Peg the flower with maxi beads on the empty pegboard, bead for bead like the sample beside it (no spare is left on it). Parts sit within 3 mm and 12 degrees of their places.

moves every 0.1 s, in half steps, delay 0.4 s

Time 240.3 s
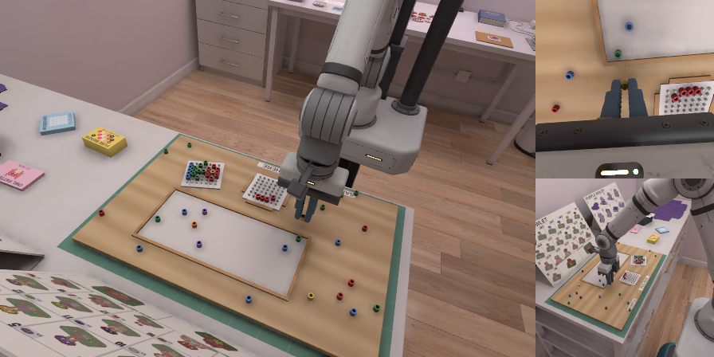C544 R527623353500600500407500538009e554501416

R447486551
R437492563
R435502565
R443508555
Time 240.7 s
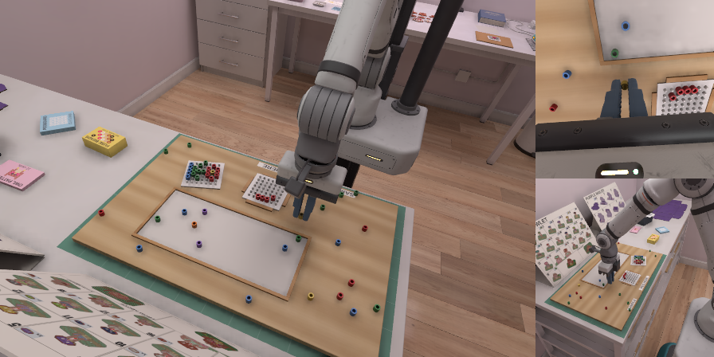C544 R524622356500600500407500538009e553500418

R461510539
R478510522
R490512510
R496514504
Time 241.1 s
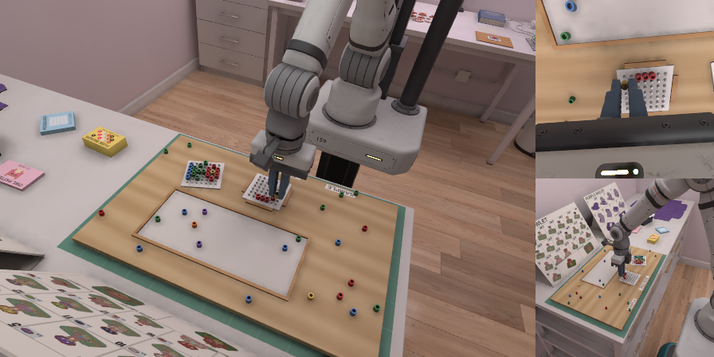C544 R511622368501600500407501538009e548498425

R500514500
R502512500
R500508500
R500506498
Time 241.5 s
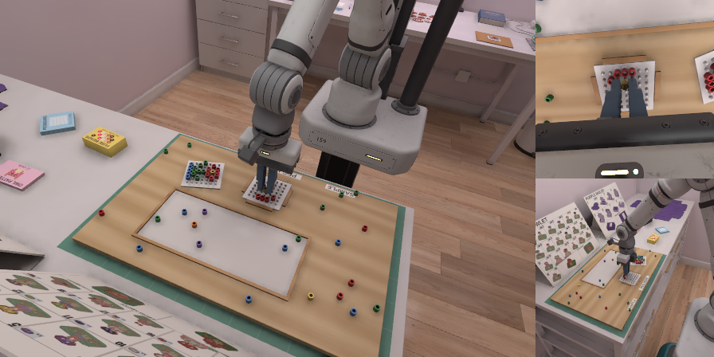C544 R508624371500600500407500538009e546499425

hold
R500502498500500500509
hold
hold
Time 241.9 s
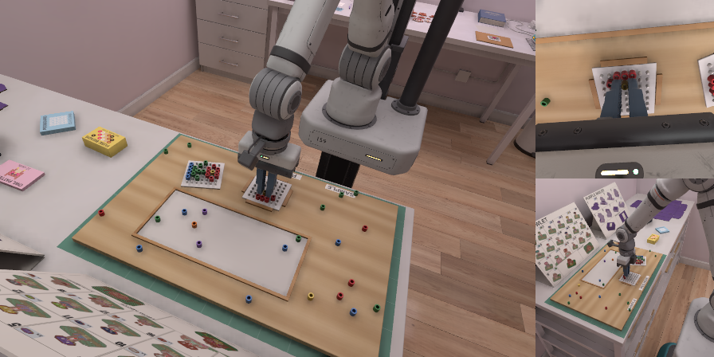C544 R508626371500600500407500538009e545499423

hold
hold
hold
R522492494
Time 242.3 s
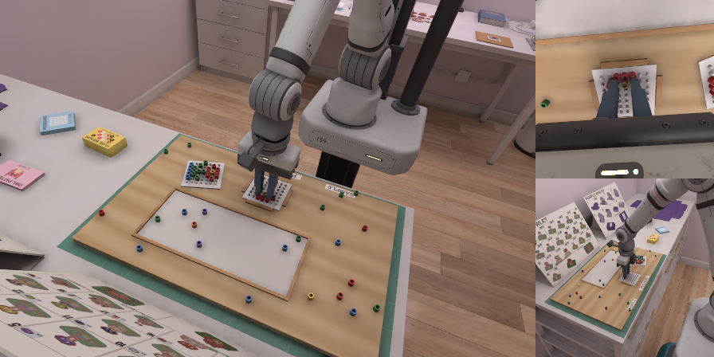C544 R508626371500600500407500538018e545500423

R546484485
R576480473
R595484465
R605488462
R607492462
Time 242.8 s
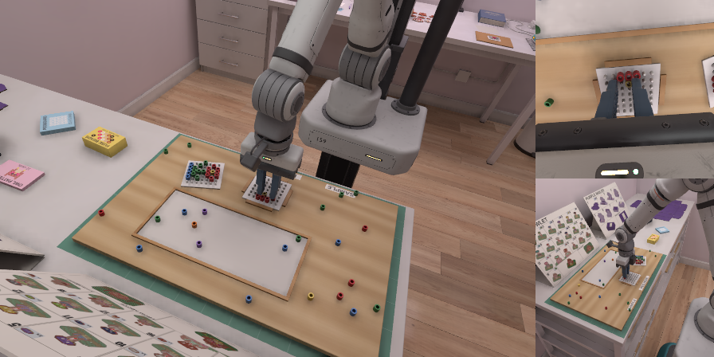C544 R513625370500600500407500538018e548499424

R607496462
R607502460
R601506462
R589510467
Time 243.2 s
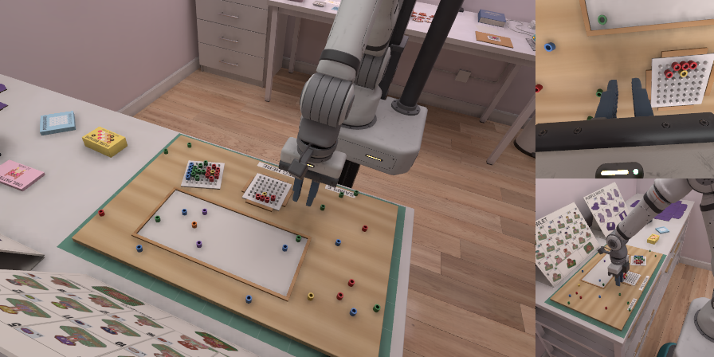C544 R533622362500600500407500538018e557497423

R568512477
R544512485
R520506492
hold
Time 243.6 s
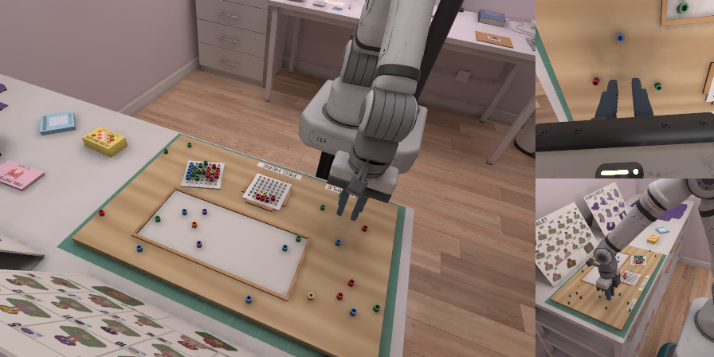C544 R554623354500600500407500538018e565498419

R500500500
hold
R500502500
R500510500
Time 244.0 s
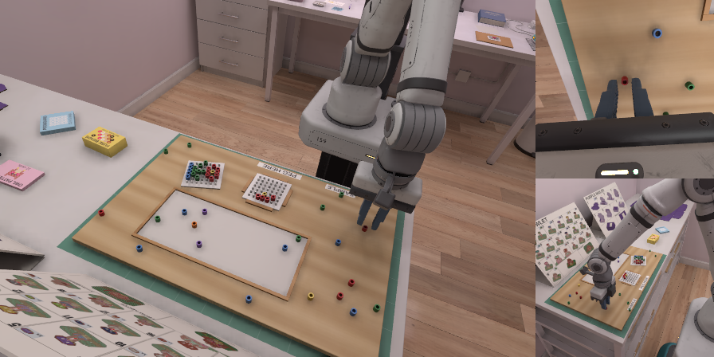C544 R560625352500600500407500538018e567499416

R500518500
R500516500
R500510502
hold
hold
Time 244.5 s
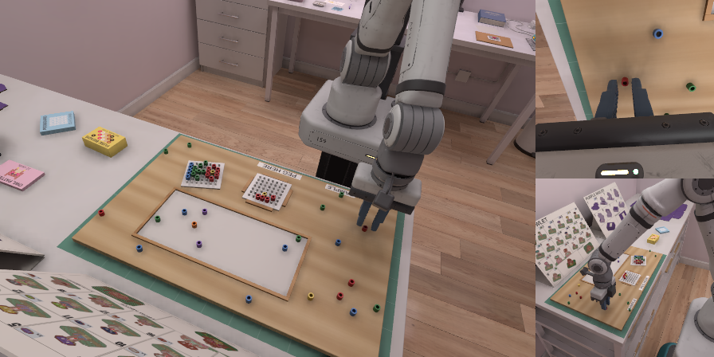C544 R560627352500600500407500538018e567499415

R500500498500500502490
hold
hold
hold
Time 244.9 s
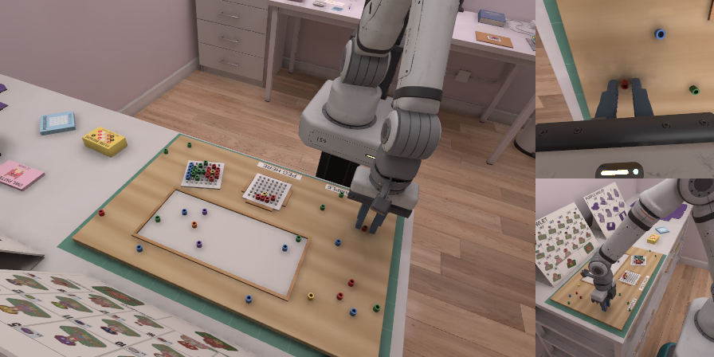C544 R560628353500600500407500538018e567500414

hold
hold
R500496502500500500497
R500478502500500500506
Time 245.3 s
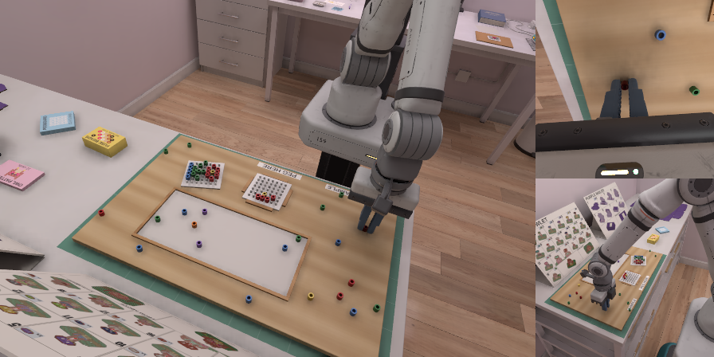C544 R560628352500600500407500538009e567500414

R500464502
R500470500
hold
hold
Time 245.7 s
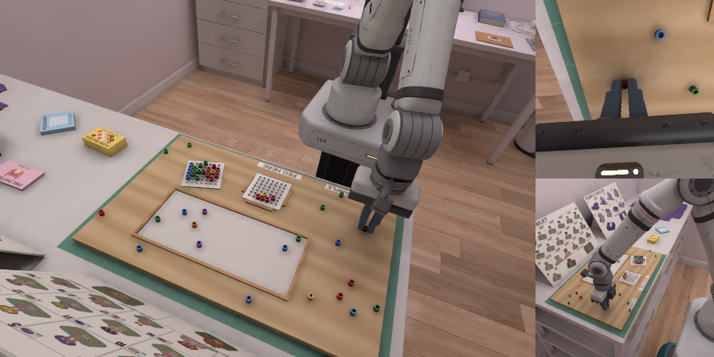C544 R560627353500600500407500538008e568499415

hold
hold
hold
R480492508
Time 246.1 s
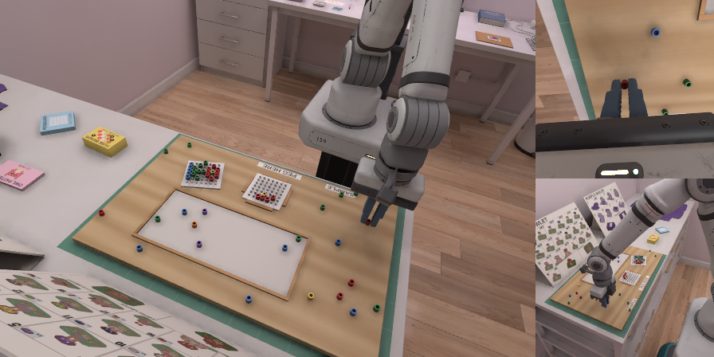C544 R560623352500600500407500538009e568498418

R456486517
R428484527
R413486533
R403490536500500500500
R401494538
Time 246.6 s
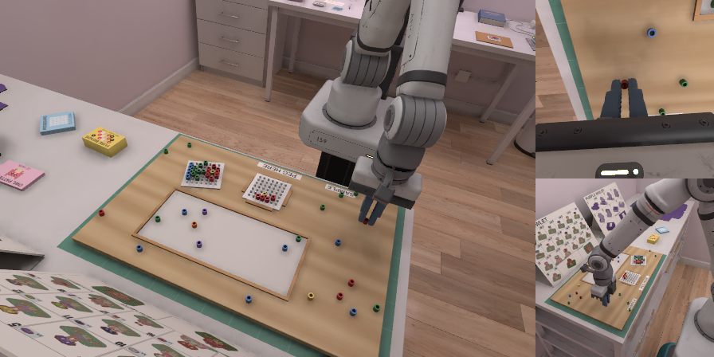C544 R556622354500600500407500538009e566497420

R401498538
R401500538
R401504538
R401508536
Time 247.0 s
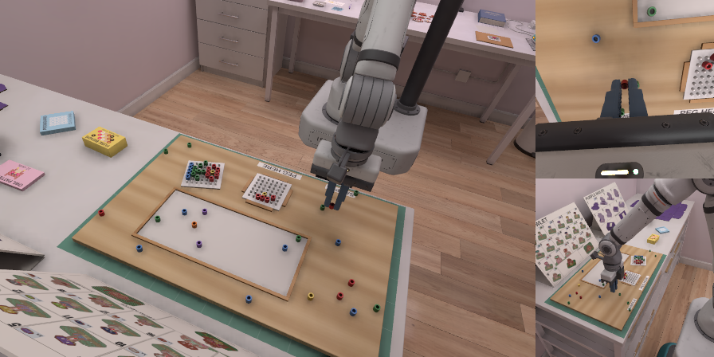C544 R537620361500600500407500538009e559496424

R410510531
R424512527
R448512519
R468512512500500500500
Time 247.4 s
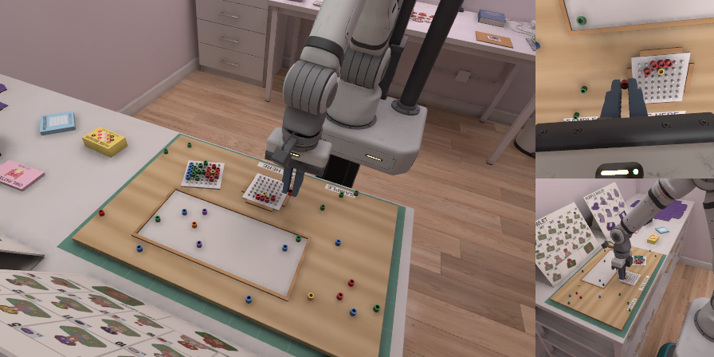C544 R516620369500600500407500538009e551497426

R486512504
R494512502
R500512500
R500512500
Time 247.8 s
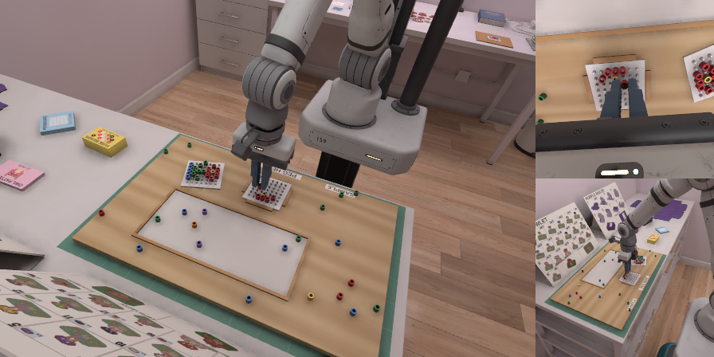C544 R504623373500600500407500538009e545499426

R502510500
hold
R500502500
R500502500500500500510
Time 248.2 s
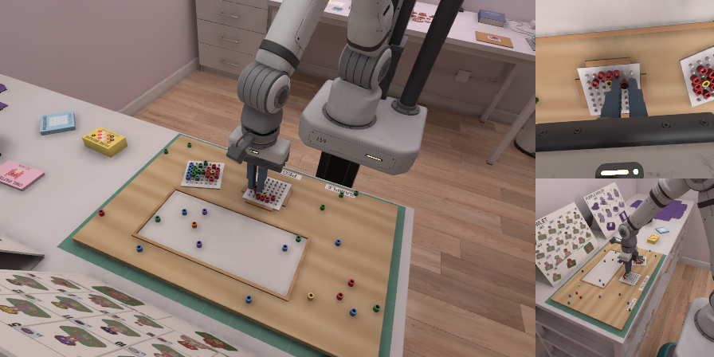C544 R504626373500600500407500538009e544499425

hold
R500500500
hold
hold
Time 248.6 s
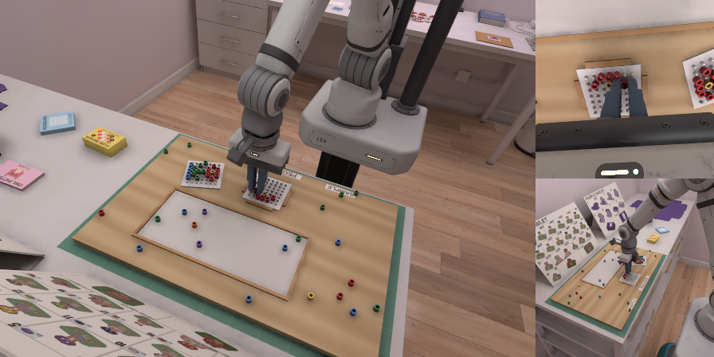C544 R504626373500600500407500538009e543500424

hold
hold
hold
R516492482
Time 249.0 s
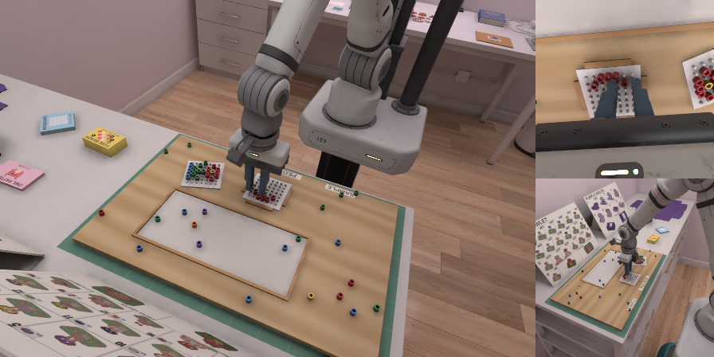C544 R504626373500600500407500538019e543500424

R533486461
R553482437
R565484423
R573488413
R575492413
R575496413
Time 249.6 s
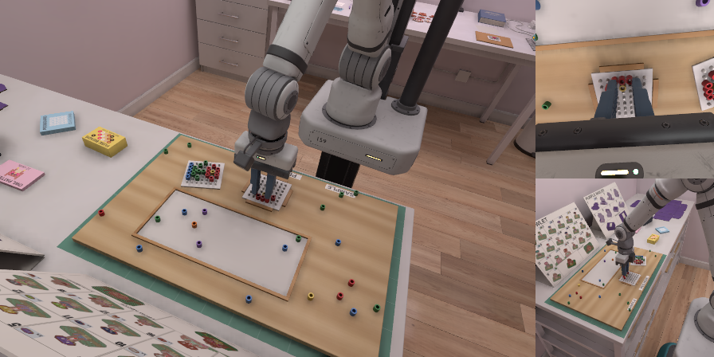C544 R510624366500600500407500538019e546500422

R575498413
R575500411
R573502413
R569506419
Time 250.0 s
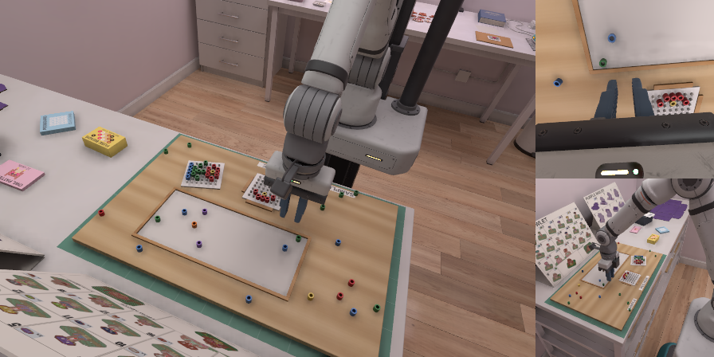C544 R525622348500600500407500538019e552503413

R561510427
R545512445
R529510464
R516506484
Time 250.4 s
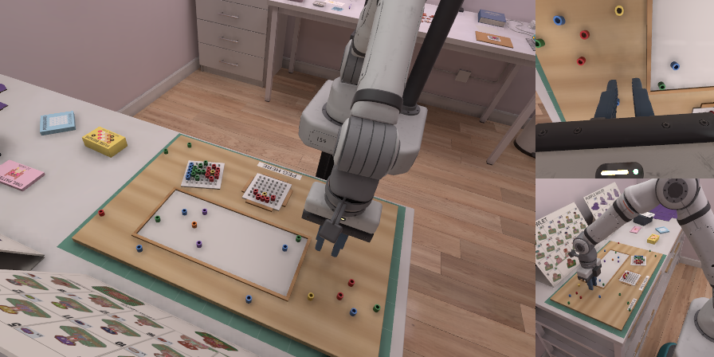C544 R540623330500600501407500538019e558508403

hold
hold
hold
hold
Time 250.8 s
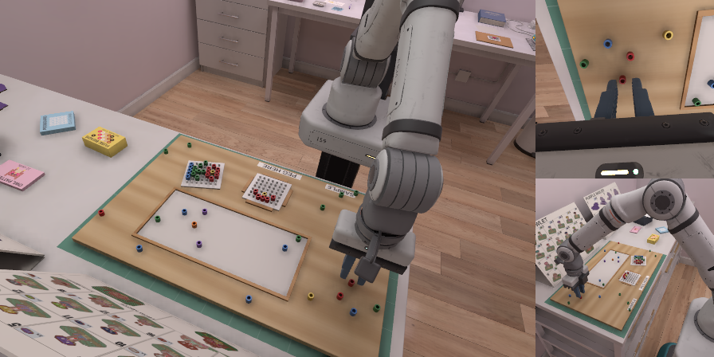C544 R547625322500600501407500538019e561513397

R498510500
R500518502
R500518502
R500510500
hold
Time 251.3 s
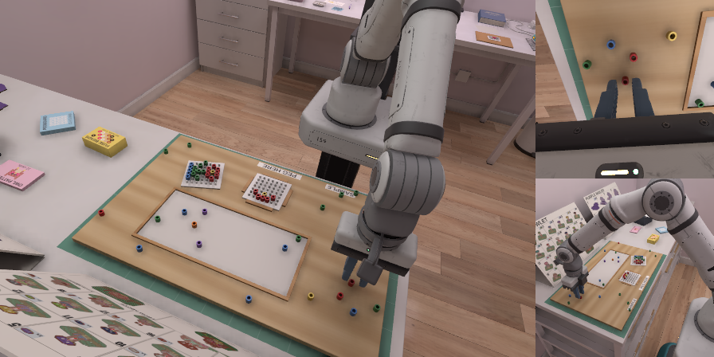C544 R547625322500600500407500538019e561513397

hold
R500500500500500502489
hold
R500500502500500500500
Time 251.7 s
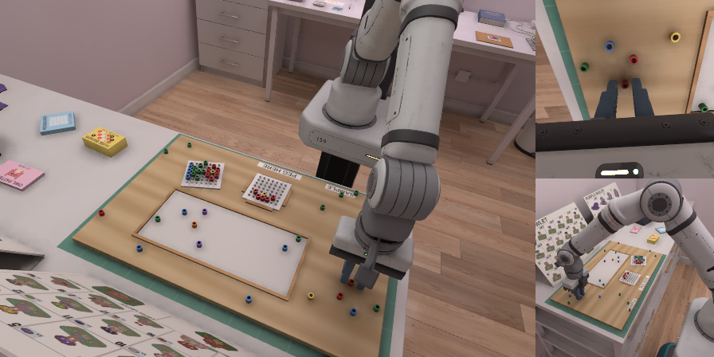C544 R547628322500600500407500538019e561514396

R500500502
hold
hold
R500496500500500500497
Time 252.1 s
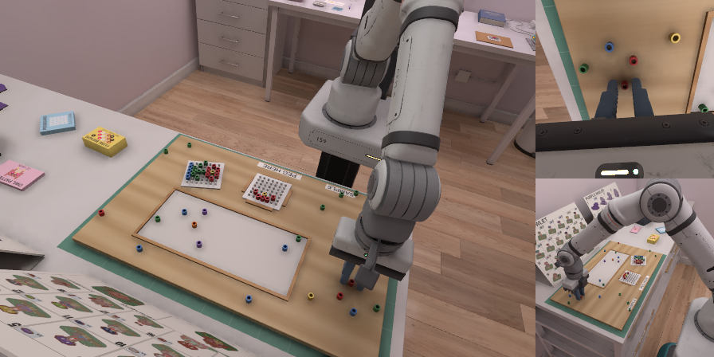C544 R547629322500600500407500538010e561514396

R500478500
R500462500
R500470500
R500488500
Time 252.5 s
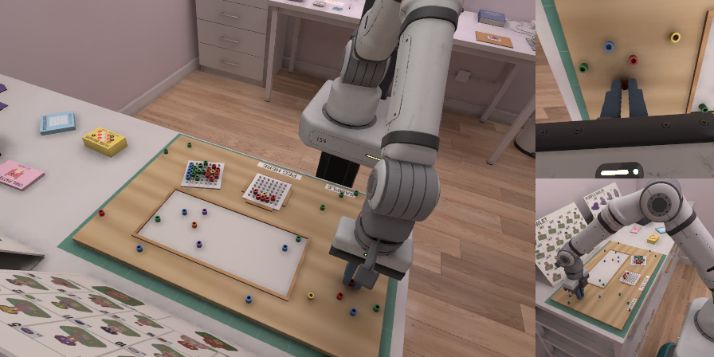C544 R547628322500600500407500538009e561514396

hold
hold
R488492518
R473486538
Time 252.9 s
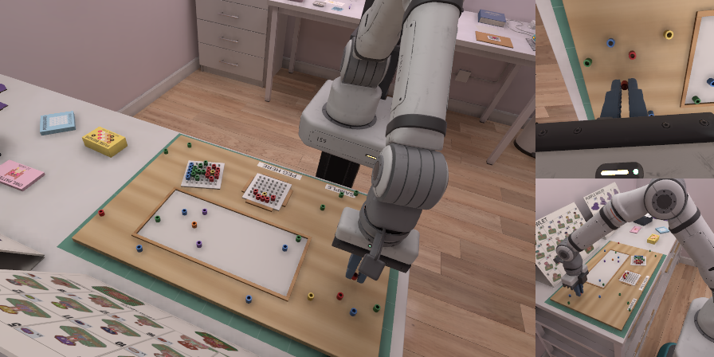C544 R547623322500600500407500538009e561512398

R455482565
R445486581
R439490587
R437494589
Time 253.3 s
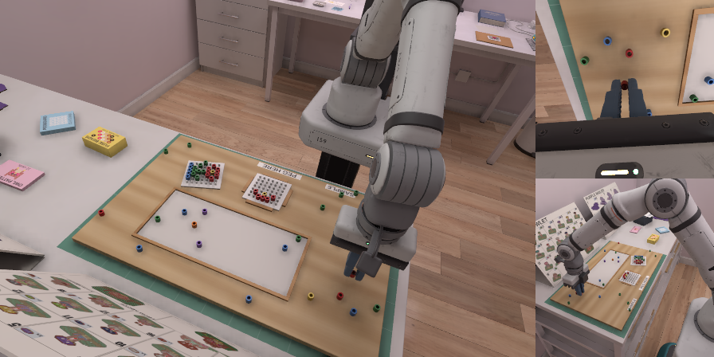C544 R544622326500600500407500538009e560509401

R437498589
R437500591
R437504589
R439506587
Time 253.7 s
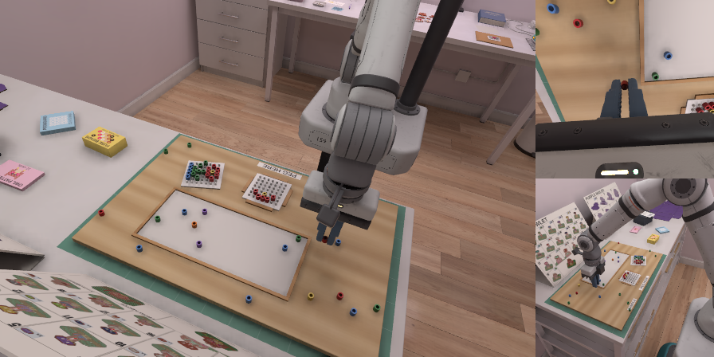C544 R532620343500600500407500538009e556503412

R445510579
R453512569
R467512549
R480510528
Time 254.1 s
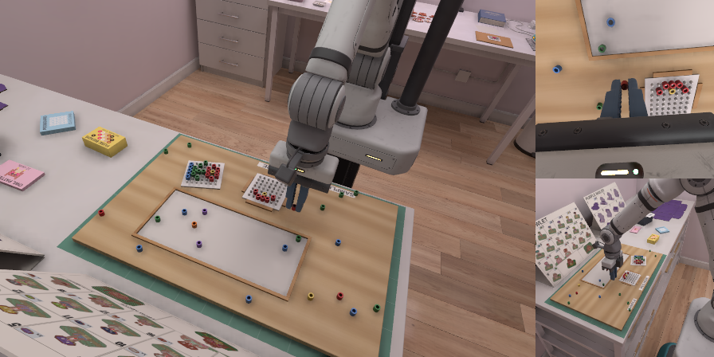C544 R519621361500600500407500538009e552498422

R492512512
R498514504
R498514500
R500512498
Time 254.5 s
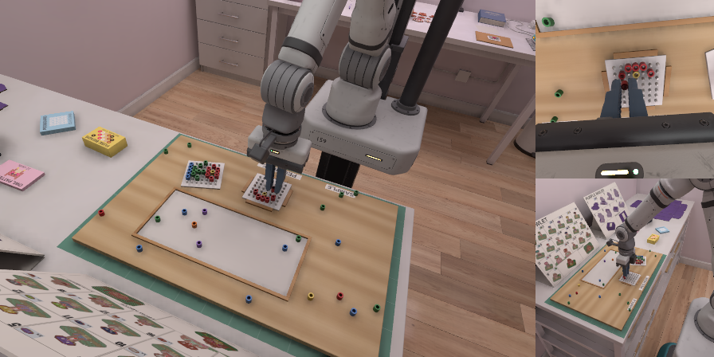C544 R512623372500600500407500538009e549497426

R500508500
R500506500
hold
R500502500500500500509
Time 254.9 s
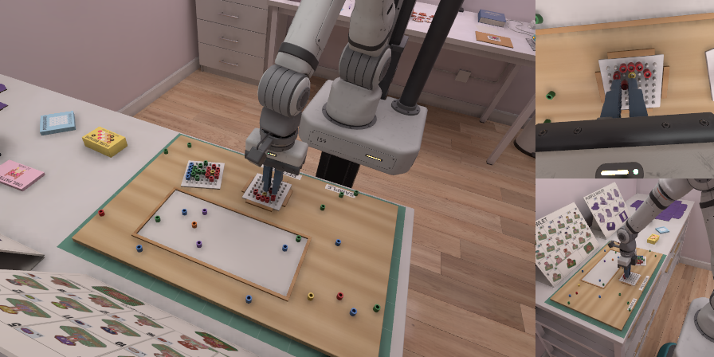C544 R512626372500600500407500538009e548498425

hold
hold
hold
hold
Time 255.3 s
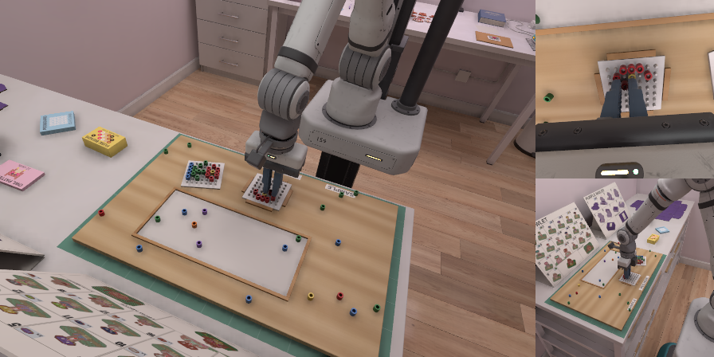C544 R512626372500600500407500538010e547498424

hold
R510494480
R521486458
R537482431
R545484415
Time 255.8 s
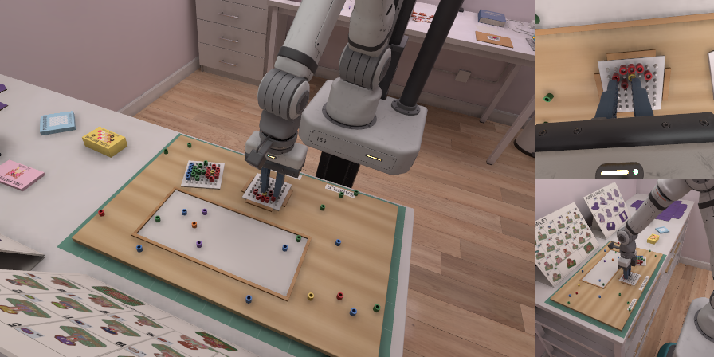C544 R512626372500600500407500538018e547498424

R549488405
R550492401
R550496401
R550498401
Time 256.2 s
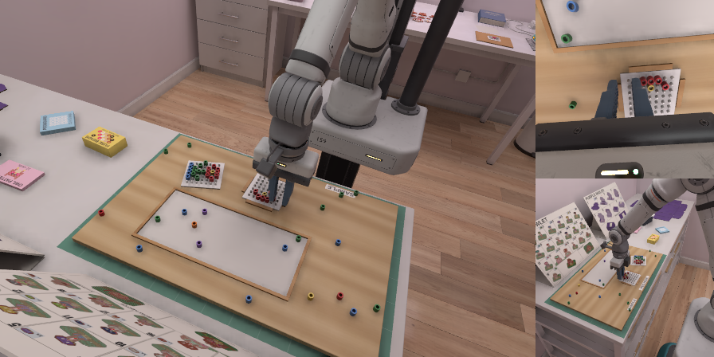C544 R518623360500600500407500538018e550500419

R550500403
R551502405
R547506409
R541510419
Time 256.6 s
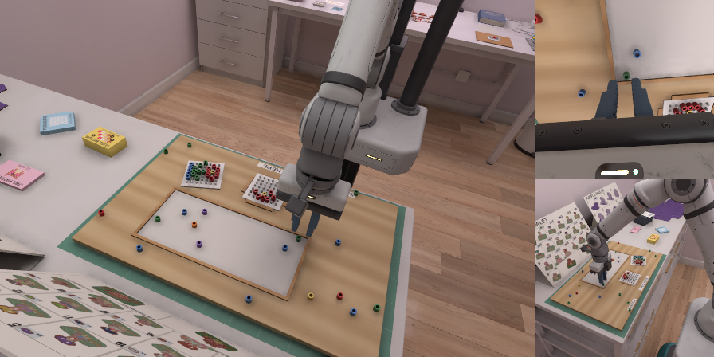C544 R528622339500600501407500538018e554505408

R531512440
R519510462
R510504482
R502502494
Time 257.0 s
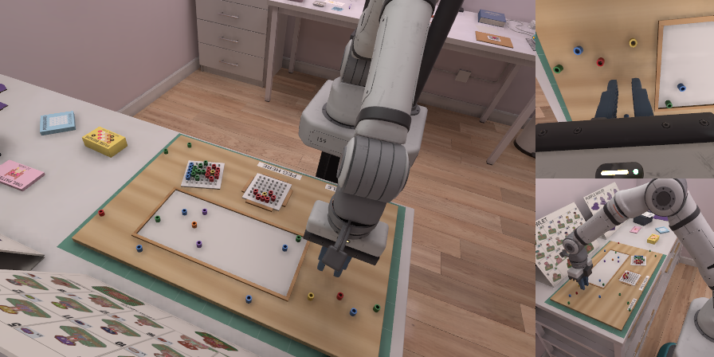C544 R538624321500600501407500538018e557514396

hold
hold
R500510502
R500518502
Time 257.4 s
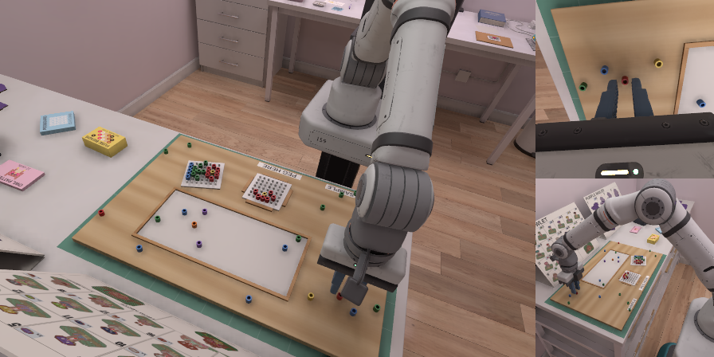C544 R541625315500600500407500538018e558517393

R500518500
R500510500
hold
hold
R500500500500500500490
